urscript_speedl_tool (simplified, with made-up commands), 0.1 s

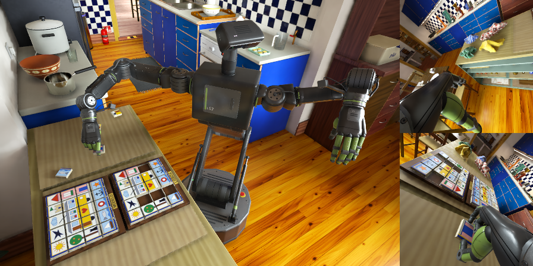R -421 757 799, 0 100 0, 31 0 -95, 27, tips 16 19 107, 16 76 107, 7 45 62, -10 42 56, -22 41 51. L 453 502 577, 0 100 0, 32 0 95, 96, tips 15 12 123, 21 -106 124, 4 -106 125, -13 -107 122, -28 -104 102. Base. Camera 813, 3 62 78, 100 -4 0

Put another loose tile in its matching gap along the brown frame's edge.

right: speedl(in_tool([0.174, 0.137, 0.001, 0.00, -0.04, -0.17]), a=5)
right: rq_move(224)
right: set_thumb([0.000, 0.000, 0.000])
right: set_index([0.000, 0.000, 0.000])
right: set_middle([0.000, 0.000, 0.000])
right: set_ring([0.000, 0.000, 0.000])
right: set_little([0.000, 0.000, 0.000])
left: speedl(in_tool([0.000, 0.000, 0.000, 0.00, 0.00, 0.00]), a=5)
left: rq_move(0)
left: set_thumb([0.000, 0.000, 0.000])
left: set_index([0.000, 0.000, 0.000])
left: set_middle([0.000, 0.000, 0.000])
left: set_ring([0.000, 0.000, 0.000])
left: set_little([0.000, 0.000, 0.000])
set_base([0.000, 0.000, 0.00])
